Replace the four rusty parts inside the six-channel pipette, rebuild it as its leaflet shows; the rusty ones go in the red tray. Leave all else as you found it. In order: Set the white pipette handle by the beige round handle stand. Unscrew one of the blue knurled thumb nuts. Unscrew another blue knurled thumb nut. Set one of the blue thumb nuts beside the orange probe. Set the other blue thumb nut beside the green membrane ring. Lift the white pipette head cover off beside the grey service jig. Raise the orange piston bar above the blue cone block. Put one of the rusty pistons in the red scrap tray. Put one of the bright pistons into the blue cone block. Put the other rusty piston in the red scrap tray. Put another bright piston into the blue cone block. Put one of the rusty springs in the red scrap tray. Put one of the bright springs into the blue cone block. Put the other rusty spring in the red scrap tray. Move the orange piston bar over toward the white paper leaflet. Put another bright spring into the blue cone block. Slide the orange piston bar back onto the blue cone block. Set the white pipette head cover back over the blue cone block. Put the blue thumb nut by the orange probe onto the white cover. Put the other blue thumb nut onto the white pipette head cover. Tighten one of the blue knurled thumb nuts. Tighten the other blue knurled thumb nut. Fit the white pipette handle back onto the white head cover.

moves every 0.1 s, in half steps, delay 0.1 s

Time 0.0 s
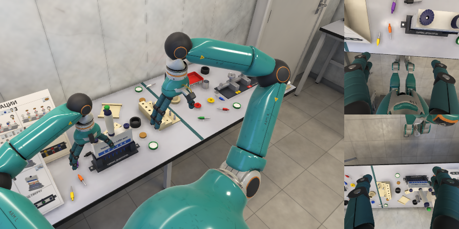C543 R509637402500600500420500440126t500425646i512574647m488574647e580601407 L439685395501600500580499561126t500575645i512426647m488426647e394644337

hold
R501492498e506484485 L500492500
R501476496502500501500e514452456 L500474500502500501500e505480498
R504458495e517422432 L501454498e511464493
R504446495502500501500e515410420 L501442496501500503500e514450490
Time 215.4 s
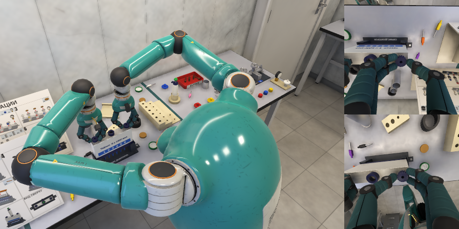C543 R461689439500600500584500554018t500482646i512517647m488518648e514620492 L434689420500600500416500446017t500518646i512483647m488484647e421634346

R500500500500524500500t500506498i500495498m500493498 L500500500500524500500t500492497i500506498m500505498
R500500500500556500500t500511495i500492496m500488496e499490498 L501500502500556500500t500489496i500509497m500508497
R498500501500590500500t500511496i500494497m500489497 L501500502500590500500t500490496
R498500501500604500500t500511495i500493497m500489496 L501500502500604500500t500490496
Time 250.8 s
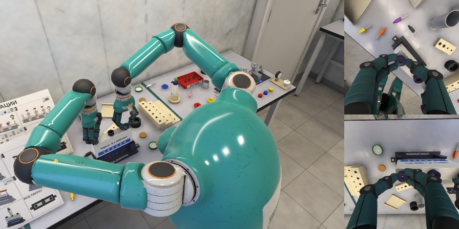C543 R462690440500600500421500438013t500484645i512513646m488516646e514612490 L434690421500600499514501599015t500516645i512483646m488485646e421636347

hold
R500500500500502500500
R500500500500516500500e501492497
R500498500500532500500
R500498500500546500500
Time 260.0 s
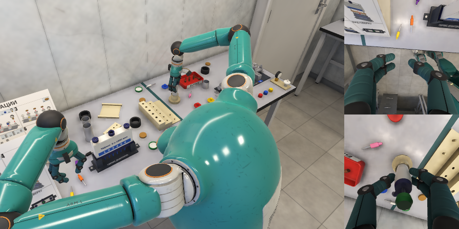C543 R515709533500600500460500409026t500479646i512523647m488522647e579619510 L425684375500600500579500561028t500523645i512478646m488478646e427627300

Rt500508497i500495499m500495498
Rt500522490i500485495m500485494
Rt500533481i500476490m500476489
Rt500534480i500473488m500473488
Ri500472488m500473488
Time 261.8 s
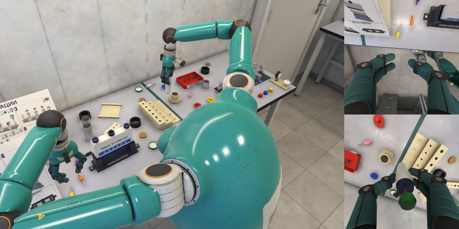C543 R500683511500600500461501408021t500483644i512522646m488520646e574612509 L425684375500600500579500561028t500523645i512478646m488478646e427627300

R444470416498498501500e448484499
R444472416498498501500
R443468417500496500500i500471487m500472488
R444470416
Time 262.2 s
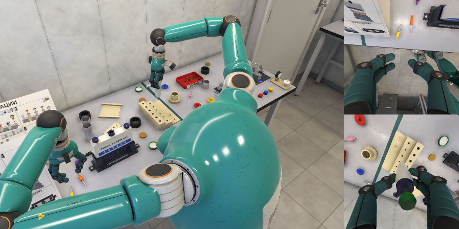C543 R489677495500600500463500407021t500483644i512522646m488520646e560608508 L425683375500600500579500561028t500523645i512478646m488478646e427627300

R443470417498498501500
R443468419e427478479
R445470418500498500500
R444470416500496500500
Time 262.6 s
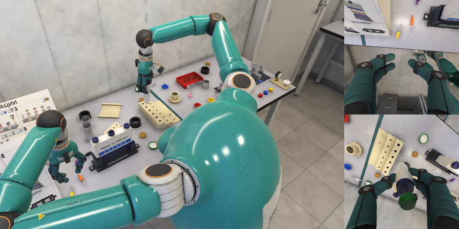C543 R475670474500600501464501407021t500483644i512522646m488520646e544604504 L425684375500600500579500561028t500523645i512478646m488478646e427627300

R443470417
R443472417498498501500e425480457
R443476414
R443482414500498500500
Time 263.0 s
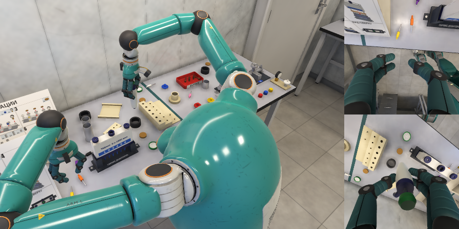C543 R464664458500600500466500406021t500483644i512522646m488520646e527600495 L425684375500600500579500561028t500523645i512478646m488478646e427627300

R443488414
R445492418498498501500e433494442
R449494425e442494442
R458502438501498502500
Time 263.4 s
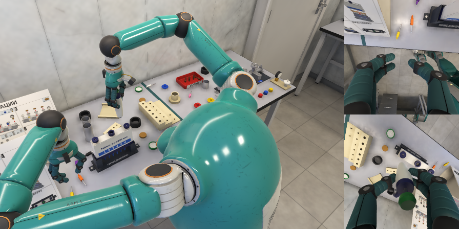C543 R452662439501600500467500406021t500483644i512522646m488520646e511600482 L425684375500600500579500561028t500523645i512478646m488478646e427627300

R466512450
R478522469
R487524484
R495516494
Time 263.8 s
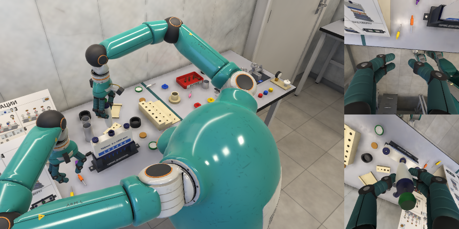C543 R446665430500600500468500405021t500483644i512522646m488520646e505602475 L425684375500600500579500561028t500523645i512478646m488478646e427627300

hold
hold
hold
hold
R508504503496500500500t500531483i500470486
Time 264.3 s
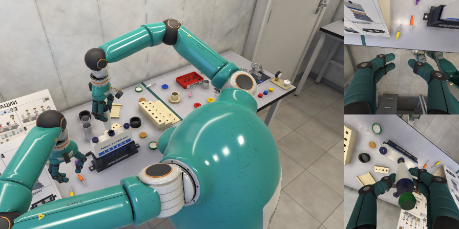C543 R445667429500600500468500405021t500483644i512522646m488520646e505602475 L425684375500600500579500561028t500523645i512478646m488478646e427627300

R513510503494500501500
R511514504496500500500
R506516504497500499500
R503516501497500499500
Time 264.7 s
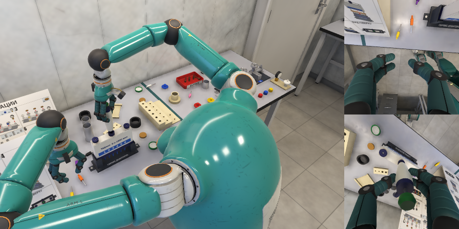C543 R448669430500600497468497405021t500482644i512522646m488520646e506604478 L425684375500600500579500561028t500523645i512478646m488478646e427627300

R500512500
R500506500
hold
hold
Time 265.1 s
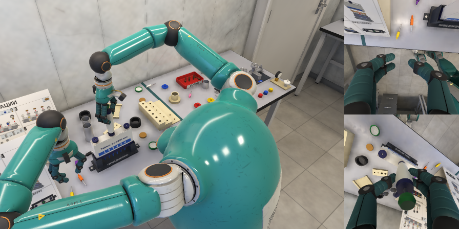C543 R448671430500600496468496405021t500482644i512522646m488520646e506605479 L425684375500600500579500561028t500523645i512478646m488478646e427627300

hold
R500506500
R500510500
R500514500e499500498
R500514500
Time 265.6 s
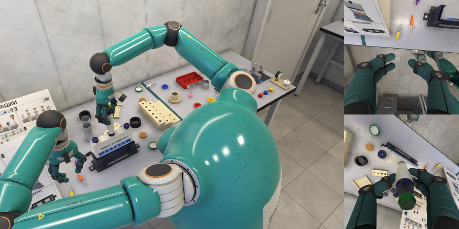C543 R448672430500600496468496405021t500482644i512522646m488520646e506605479 L425684375500600500579500561028t500523645i512478646m488478646e427627300

R500518500
R500522500
R501526502
R503526501t500533481i500473489m500473488
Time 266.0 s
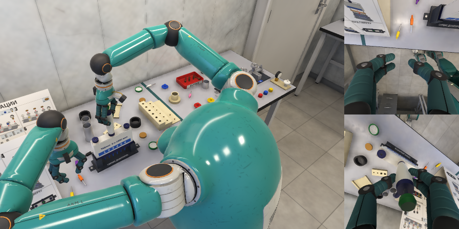C543 R447673430499600496468496405021t500482644i512522646m488520646e506606479 L425684375500600500579500561028t500523645i512478646m488478646e427627300

R502528499
R500530500
hold
R502528499
R502522499
R500514500
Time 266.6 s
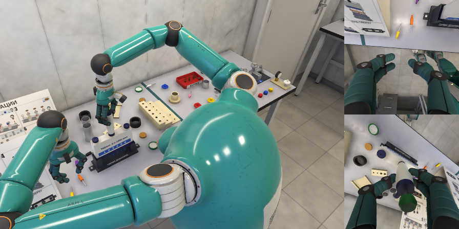C543 R448673430499600495468495405021t500483644i512522646m488520646e506606479 L425684375500600500579500561028t500523645i512478646m488478646e427627300

R500508500
R502500499
R502496499
R500492500
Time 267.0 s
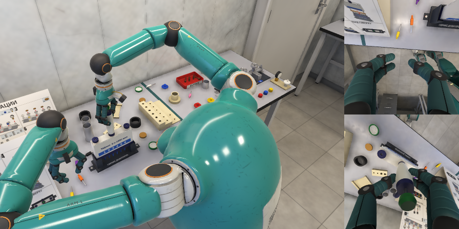C543 R448673430500600496468496405021t500483644i512522646m488520646e506606479 L425684375500600500579500561028t500523645i512478646m488478646e427627300

R500490500
R500490500
hold
hold
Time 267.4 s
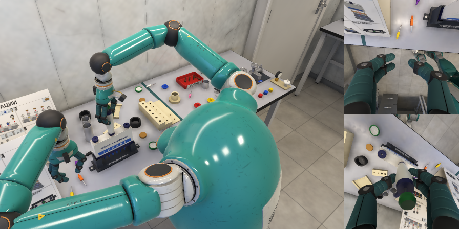C543 R448672430500600496468496405021t500483644i512522646m488520646e506605479 L425683375500600500579500561028t500523645i512478646m488478646e427627300

hold
R500502500
R500504500
R502506499
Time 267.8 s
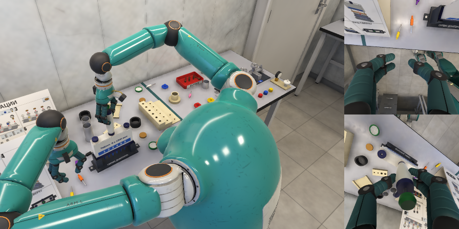C543 R448672430500600496468496405021t500483644i512522646m488520646e506605479 L425683375500600500579500561028t500523645i512478646m488478646e427627300

R502504499
R500502500
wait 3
Rt500518492i500485495m500486495
Rt500500501i500499500m500499500
Rt500499500i500501500m500501500
R500498500t500498500i500503500m500502500
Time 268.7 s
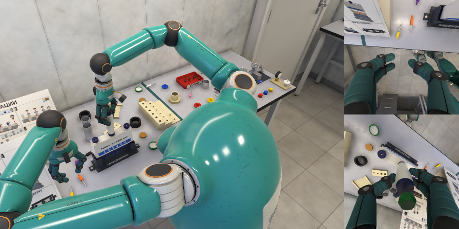C543 R448672430500600496468496405025t500480645i512524646m488522646e506606479 L425684375500600500579500561028t500523645i512478646m488478646e427627300

R502486499t500497499i500503500m500503500
R502470499t500491500i500508500m500508500
R500452500t500483500i500511500m500514500e508472494
R501440502t500487501i500508500m500510500
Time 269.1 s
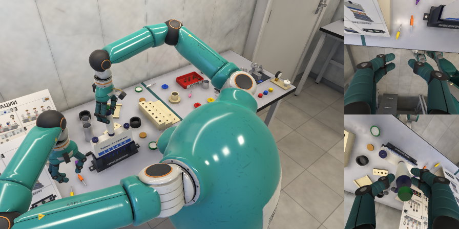C543 R448665430500600496468496405047t500468645i512533647m488532647e507602478 L425684375500600500579500561028t500523645i512478646m488478646e427627300

R502428504
R504420509
R513426531
R524442557e539474525
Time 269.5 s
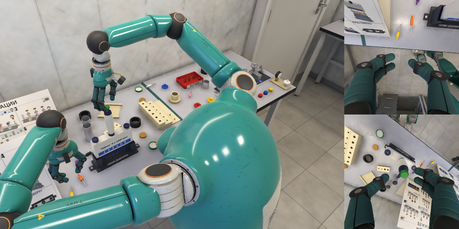C543 R450648435500600496468496405054t500464645i512535646m488535646e511596478 L425684375500600500579500561028t500523645i512478646m488478646e427627300

R532470578502500499500e549486540
R536502589e553504552
R534526590503500501500e555516555
R533542584e550522551
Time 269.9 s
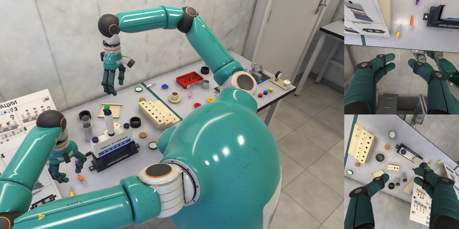C543 R456649451500600497468497405054t500464645i512535646m488535646e522596489 L425684375500600500579500561028t500523645i512478646m488478646e427627300

R531558574502500499500
R526572565502500499500
R524576562504500498500
R523576560
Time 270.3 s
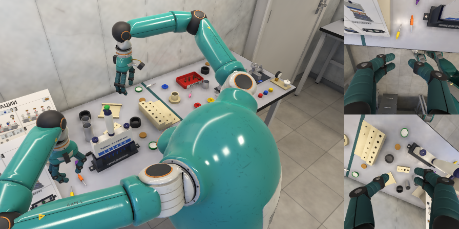C543 R462663467500600499468499405054t500464645i512535646m488535646e531603498 L425684375500600500579500561028t500523645i512478646m488478646e427627300

R522574556503500501500
R521566550e530526523
R518556545e526516516
R514546538e520516512
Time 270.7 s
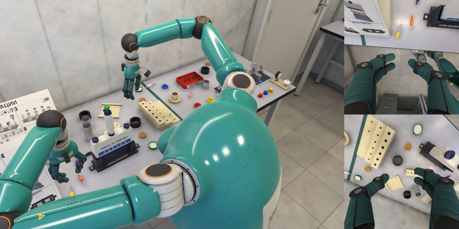C543 R467678478500600499468499405054t500464645i512535646m488535646e537610504 L425684375500600500579500561028t500523645i512478646m488478646e427627300

R510536529e514518511
R508528521
R504514512
hold
